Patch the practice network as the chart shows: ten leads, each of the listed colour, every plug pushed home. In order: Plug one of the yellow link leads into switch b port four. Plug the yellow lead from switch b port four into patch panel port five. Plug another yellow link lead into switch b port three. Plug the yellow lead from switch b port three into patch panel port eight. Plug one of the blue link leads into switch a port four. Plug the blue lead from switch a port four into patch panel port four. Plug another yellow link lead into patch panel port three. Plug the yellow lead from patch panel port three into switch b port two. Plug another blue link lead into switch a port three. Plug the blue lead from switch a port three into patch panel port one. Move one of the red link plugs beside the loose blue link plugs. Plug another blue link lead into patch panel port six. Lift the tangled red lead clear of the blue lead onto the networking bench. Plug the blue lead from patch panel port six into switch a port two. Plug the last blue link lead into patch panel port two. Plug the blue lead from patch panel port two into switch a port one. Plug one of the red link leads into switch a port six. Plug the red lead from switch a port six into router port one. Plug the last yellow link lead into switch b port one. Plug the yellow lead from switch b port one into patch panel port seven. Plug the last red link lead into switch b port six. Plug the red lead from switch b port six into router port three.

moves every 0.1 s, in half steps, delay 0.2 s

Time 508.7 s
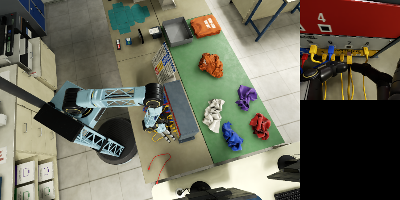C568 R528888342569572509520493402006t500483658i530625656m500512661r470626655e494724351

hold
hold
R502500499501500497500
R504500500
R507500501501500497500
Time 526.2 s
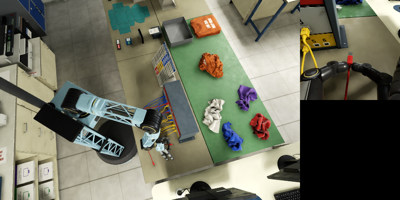C568 R525900304575565508508502400006t500484659i530624657m500513661r470626655e490742317

R499518564502484499500
R505518553
R506510531e505506520
R501504511501498502500e506504513
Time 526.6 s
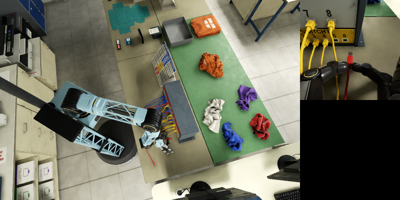C568 R523904318573565520524504403006t500484659i530624657m500513661r470626655e491747322

hold
hold
R502498499
hold
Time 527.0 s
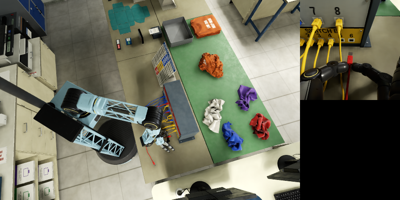C568 R524905321573565522525505403006t500484659i530624657m500513661r470626655e492748324

R502500499
R509500500499498498500
R519500502496496497500
R526500503495496498500
R529500504495496498500
